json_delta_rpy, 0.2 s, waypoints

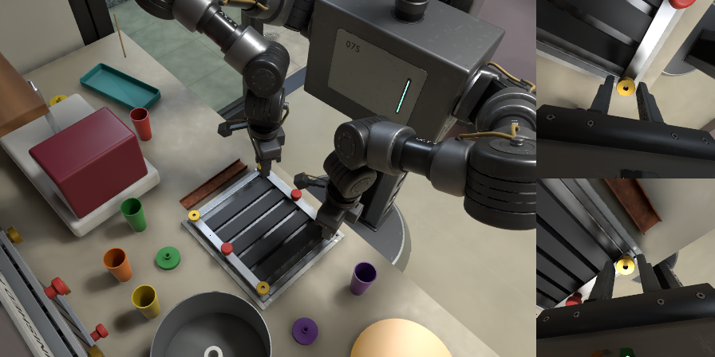R 363 -115 44, 0 0 -100, -54 -84 0, 34. L 391 107 45, 0 0 -100, -99 -11 0, 34. Base. Camera 855 281 886, -46 -35 -82, -64 77 3

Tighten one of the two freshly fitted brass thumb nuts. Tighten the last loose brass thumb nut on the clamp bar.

{"right": {"position": {"x": 0.3, "y": 0.0, "z": -0.1}, "rotation": {"roll": 0.0, "pitch": 0.0, "yaw": 28.9}}, "left": {"position": {"x": -0.5, "y": -0.2, "z": -0.3}, "rotation": {"roll": 0.0, "pitch": 0.0, "yaw": 28.9}}, "base": {"forward": -0.1, "left": 0.0, "turn_left": 0.0}}
